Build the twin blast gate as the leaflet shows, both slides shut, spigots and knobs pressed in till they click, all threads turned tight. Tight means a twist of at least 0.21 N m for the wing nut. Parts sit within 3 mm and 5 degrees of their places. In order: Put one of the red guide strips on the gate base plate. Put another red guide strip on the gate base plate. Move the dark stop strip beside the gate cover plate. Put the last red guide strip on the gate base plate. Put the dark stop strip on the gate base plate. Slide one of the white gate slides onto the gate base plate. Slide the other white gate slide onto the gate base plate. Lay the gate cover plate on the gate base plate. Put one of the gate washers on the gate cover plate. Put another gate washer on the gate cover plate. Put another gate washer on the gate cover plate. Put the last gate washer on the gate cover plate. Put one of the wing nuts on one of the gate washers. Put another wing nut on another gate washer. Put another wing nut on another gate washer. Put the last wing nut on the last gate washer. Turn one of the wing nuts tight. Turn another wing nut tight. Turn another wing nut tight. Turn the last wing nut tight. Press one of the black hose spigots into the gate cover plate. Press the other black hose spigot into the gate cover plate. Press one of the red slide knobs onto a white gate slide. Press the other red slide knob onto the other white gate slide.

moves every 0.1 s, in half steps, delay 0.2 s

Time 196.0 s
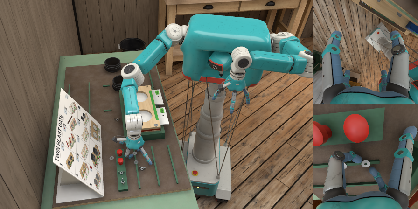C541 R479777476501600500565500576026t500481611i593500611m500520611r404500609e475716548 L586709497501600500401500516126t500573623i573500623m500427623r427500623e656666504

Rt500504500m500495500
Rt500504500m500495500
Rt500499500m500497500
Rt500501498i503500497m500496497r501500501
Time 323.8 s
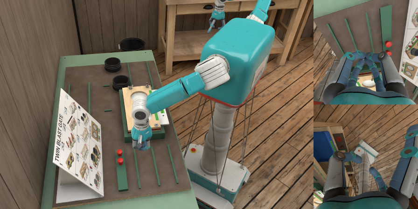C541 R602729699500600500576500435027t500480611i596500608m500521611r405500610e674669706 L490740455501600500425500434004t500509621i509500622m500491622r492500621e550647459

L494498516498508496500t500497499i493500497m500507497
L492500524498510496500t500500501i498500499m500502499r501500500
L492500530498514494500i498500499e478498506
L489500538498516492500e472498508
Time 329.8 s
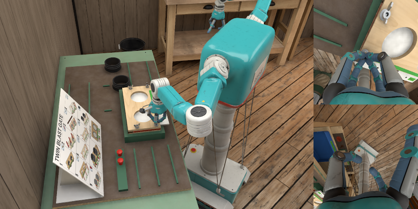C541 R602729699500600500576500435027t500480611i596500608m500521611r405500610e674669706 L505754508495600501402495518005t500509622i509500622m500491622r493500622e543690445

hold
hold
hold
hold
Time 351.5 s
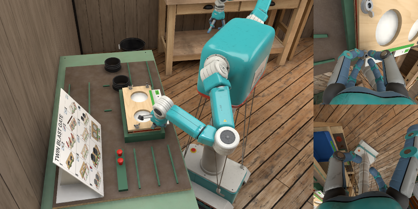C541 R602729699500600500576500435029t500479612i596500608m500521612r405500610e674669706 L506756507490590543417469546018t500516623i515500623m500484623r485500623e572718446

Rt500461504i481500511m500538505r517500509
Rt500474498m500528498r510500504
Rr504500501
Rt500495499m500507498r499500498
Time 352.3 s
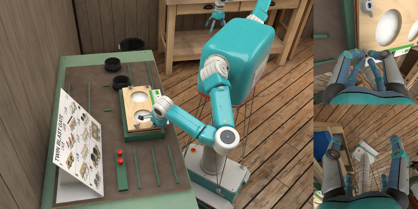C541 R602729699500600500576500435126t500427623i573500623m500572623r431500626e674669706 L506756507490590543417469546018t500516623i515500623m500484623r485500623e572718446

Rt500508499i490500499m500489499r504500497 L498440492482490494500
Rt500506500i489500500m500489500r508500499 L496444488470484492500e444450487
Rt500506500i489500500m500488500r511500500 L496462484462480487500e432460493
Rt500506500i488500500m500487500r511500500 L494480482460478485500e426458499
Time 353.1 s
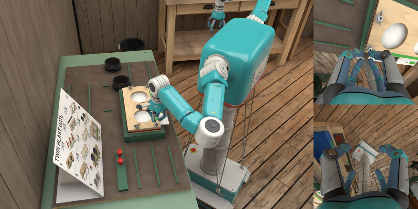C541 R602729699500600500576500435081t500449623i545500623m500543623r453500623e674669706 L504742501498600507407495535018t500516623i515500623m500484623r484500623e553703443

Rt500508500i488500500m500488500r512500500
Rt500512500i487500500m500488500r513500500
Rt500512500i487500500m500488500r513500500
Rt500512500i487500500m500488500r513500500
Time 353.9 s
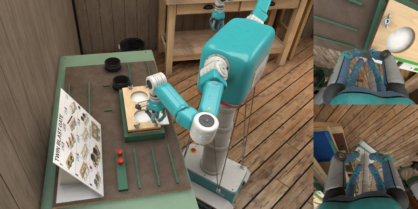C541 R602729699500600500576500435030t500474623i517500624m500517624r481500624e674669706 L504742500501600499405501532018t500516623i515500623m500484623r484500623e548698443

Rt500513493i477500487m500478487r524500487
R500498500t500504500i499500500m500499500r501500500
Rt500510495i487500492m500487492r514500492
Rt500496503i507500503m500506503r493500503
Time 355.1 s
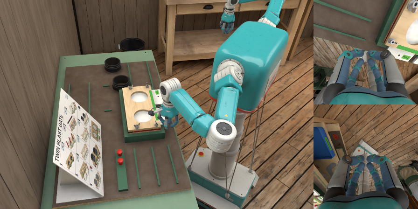C541 R617729689499600500576500435013t500486623i513500623m500512623r488500623e687669697 L519742490501600500405501532018t500516623i515500623m500484623r484500623e561698435

B498500523
R504496496 B499500534
L504498496 B499501543
L498500498500498500500 B499502552
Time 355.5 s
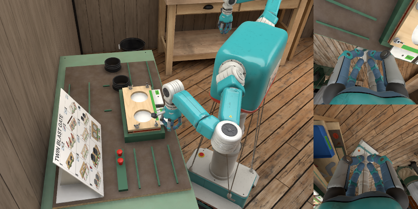C541 R612729689500600500579500439013t500486623i513500623m500513623r487500623e685669699 L523742486501600499404501528018t500516623i515500623m500484623r484500623e567698432

R496500500 B499501560
B499502568
R500498500 B499503573
L498498498 B498504580
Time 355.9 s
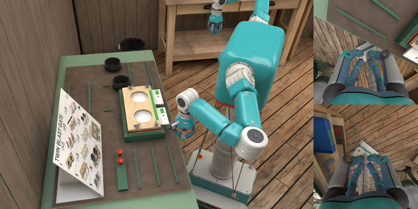C541 R594729687500600500587500451013t500486623i513500623m500513623r487500623e666670707 L537742472501600500401501512018t500516623i515500623m500484623r484500623e588699426

B498504584
B497506585
R500498500 B497507586
B497508587
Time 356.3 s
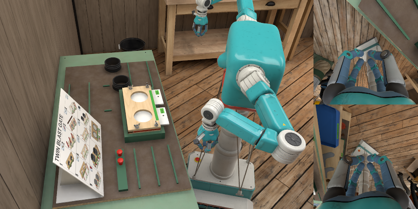C541 R570729679500600500596500471013t500486623i513500623m500513623r487500623e636671714 L561742456501600500400501490018t500516623i515500623m500484623r484500623e619699423

B497509586
B496511580
B495512572
B495514568
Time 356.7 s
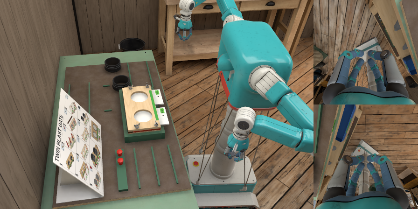C541 R545729664500600500600500495013t500486623i513500623m500513623r487500623e601671714 L588742446501600500406501467018t500516623i515500623m500484623r484500623e653699427

B496515562
B497516555
B497517545
B497517535
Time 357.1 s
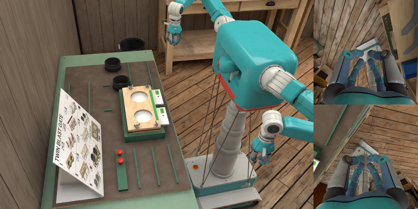C541 R530729649500600500599500513013t500486623i513500623m500513623r487500623e575671708 L611742442501600501413501451018t500516623i515500623m500484623r484500623e680699436

R502498502 L500498502 B498518526
R502498502 L498498500 B500519517
hold
hold
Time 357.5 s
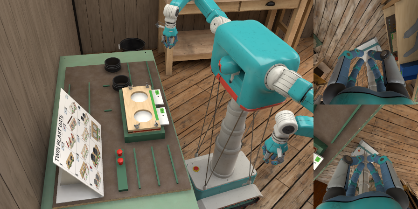C541 R524729642500600500598500521013t500486623i513500623m500513623r487500623e562671704 L622742443501600501417501444018t500516623i515500623m500484623r484500623e693699443

hold
hold
hold
R500498500
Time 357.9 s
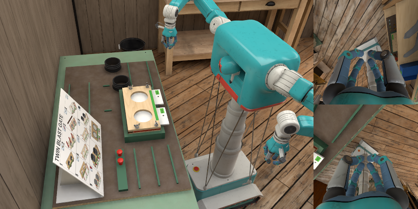C541 R524729641500600500598500522013t500486623i513500623m500513623r487500623e561670703 L623742443501600501418501443018t500516623i515500623m500484623r484500623e694698443

hold
hold
L500498500
L500498500 B500500500
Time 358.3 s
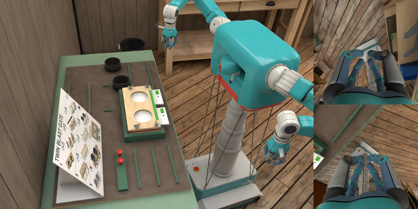C541 R524729641500600500598500522013t500486623i513500623m500513623r487500623e562670703 L623742443501600501418501443018t500516623i515500623m500484623r484500623e694698443

B505500500
B520500498
B536500495
B545498488
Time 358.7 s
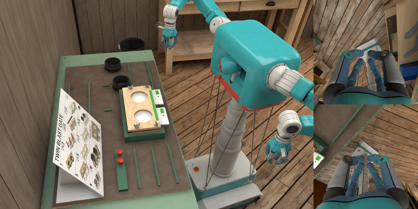C541 R523729640500600499597501523013t500486623i513500623m500513623r487500623e560670702 L625742443501600500419501442018t500516623i515500623m500484623r484500623e695698444

B546498488
B540498491
B527497494
hold
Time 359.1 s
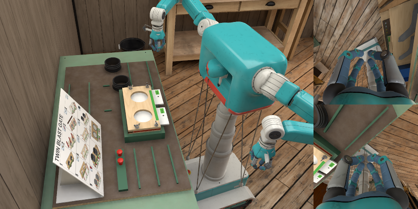C541 R504729633500600500597500523013t500486623i513500623m500513623r487500623e544670696 L606742435501600501418502442018t500516623i515500623m500484623r484500623e680698438

hold
hold
hold
hold
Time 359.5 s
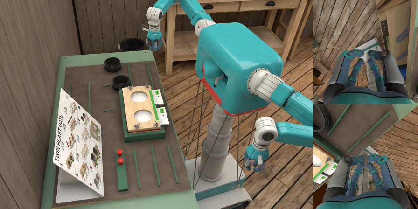C541 R502729633500600500598500522013t500486623i513500623m500513623r487500623e539670694 L601742434501600501418501443018t500516623i515500623m500484623r484500623e672698435

hold
hold
hold
hold
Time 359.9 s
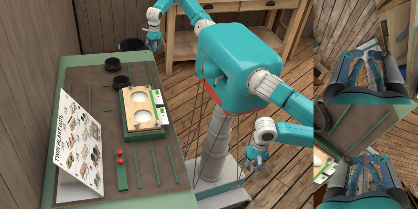C541 R501729633500600500598500522013t500486623i513500623m500513623r487500623e539670694 L601742434501600501418501443018t500516623i515500623m500484623r484500623e672698435

R498494492500480500500 L482510502508490504500t500498500i498500500m500502500r502500500 B500500500
R498492482500460500500 L464522507516478508500t500497499i495500498m500506498r505500498
R494492472500440500500 L444530511522472510500t500490495i486500493m500515492r515500492
R492494468500426500500 L430536515526470510500t500497499i496500498m500505498r505500498
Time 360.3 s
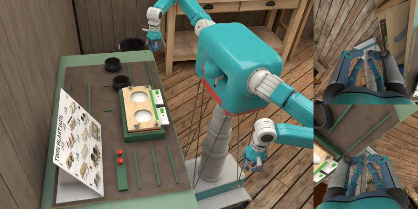C541 R501728632500600500595500531013t500486623i513500623m500513623r487500623e538671694 L598744434499600504421502439017t500515623i515500623m500485624r485500623e671699434

R493496464500416500500 L420536523528470510500t500493497i490500495m500510495r510500495
R493496460500408500500 L411534533530474508500t500503502i502500502m500498502r498500502
R493498458500408500500 L409528539528480506500t500504502i505500503m500494503r494500503
R493500460500410500500e454524469 L411522543526484504500i506500503
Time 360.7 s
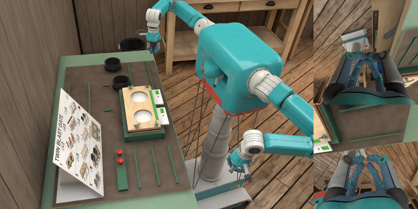C541 R500728624500600499563500577013t500486623i513500623m500513623r487500623e528684691 L582752439489597522435510424003t500509620i507500620m500493620r493500620e662699428

R493500462500412500500 L415514545522488500500
R495498464500416502500e466496471 L421508545518492498500t500501501
R495500464500418500500 L421504551516494498500
R495500462500412500500e468498470 L419502559516496496500
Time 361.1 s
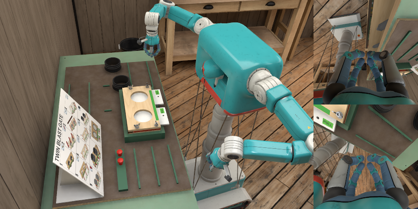C541 R498728616500600500502500600013t500486623i513500623m500513623r487500623e518691684 L564756448485592537444523421013t500513623i513500623m500487623r487500623e645698420

R493502460498406500500e469504466 L417496565514500494500
R493504460498404500500e471500466 L417492571510502492500
R493506460500404500500e471500466 L421488573506502492500
R493506460500404502500e471508462 L425486575502502492500
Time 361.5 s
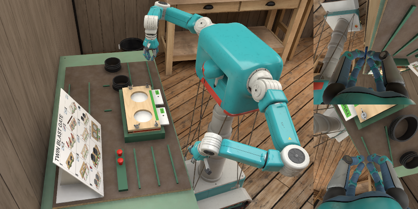C541 R497729608500600500440500580013t500486623i513500623m500513623r487500623e511691678 L546757461488588547446534423014t500514623i513500623m500486623r487500623e626712418

R495510458500404500500e471516460 L429484579498504490500
R495512458500406500500e475498464 L431480581494504490500
R493514460500406500500e477500464 L435478585490504490500
R495518460500404500500e479514466 L439478589484504490500
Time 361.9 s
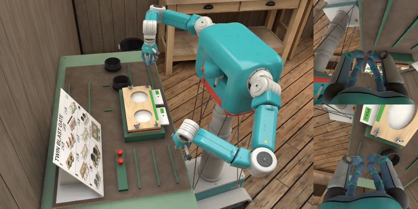C541 R495731598500600500402500522013t500486623i513500623m500513623r487500623e505692669 L530754477496588547447538424014t500514623i513500623m500486623r487500623e600721422

R495524462500406500500 L445480587476502490500
R495530462500408500500 L447482585468500494500
R497540466500418500500 L451486577464498497500
R496548470500430500500 L455488567460496501500
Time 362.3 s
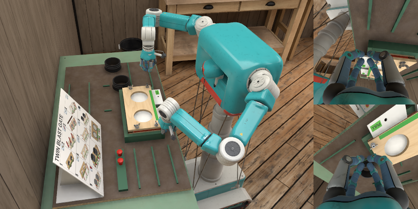C541 R493736590500600500411500454013t500486623i513500623m500513623r487500623e500694661 L516751495504594534449532420014t500514623i513500623m500486623r487500623e574719433

R498548478498448500500 L463496549462494503500e427452565
R500544488498468502500 L472504532468494506500e449458549
R502538494500484502500 L484508516478494506500
R502524498 L496510506
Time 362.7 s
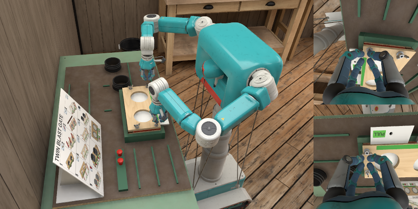C541 R492746584500600499441500419013t500486623i513500623m500513623r487500623e498701656 L507750507503600507451508413014t500514623i513500623m500486623r487500623e554710449

R502514498 L500510502
hold
L502498500
R502496502
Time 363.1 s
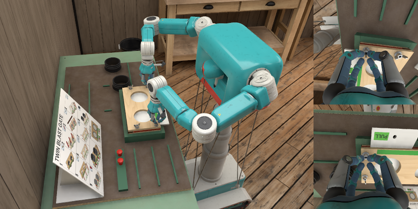C541 R492752583499600500445500417013t500486623i513500623m500513623r487500623e498704655 L505753508501600500453501412014t500514623i513500623m500486623r487500623e551708453

hold
hold
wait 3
R502514500500504500500 L502514500498506500500
R502528500498516500500 L502528500498518500500
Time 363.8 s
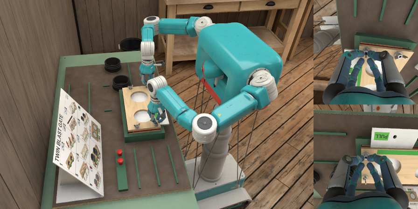C541 R492752584499600500444499417013t500486623i513500623m500513623r487500623e498704655 L505752508501600501453501412014t500514623i513500623m500486623r487500623e551708453

R502520500498554498500 L502522502500552500500
R502506502500590498500 L502506502500586500500
R502498500500608500500 L502498500500602502500
R502498500500612502500 L502498500500604502500
